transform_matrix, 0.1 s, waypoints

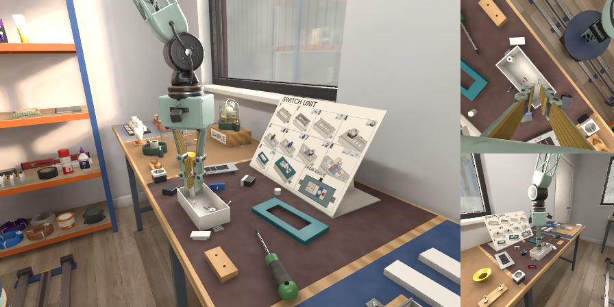R 639 -68 74, 0 0 -100, -66 75 0, 16. Base. Camera 412 -710 390, 45 83 -33, 87 -48 -3
matrix: -0.747 -0.664 -0.002 0.639 -0.664 0.747 -0.001 -0.068 0.002 0.001 -1.000 0.074; gripper: 0.016
base: 0.000 0.000 0.000

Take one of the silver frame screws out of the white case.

matrix: -0.559 -0.829 0.000 0.637 -0.829 0.559 -0.003 -0.062 0.002 -0.001 -1.000 0.073
base: 0.000 0.001 0.000
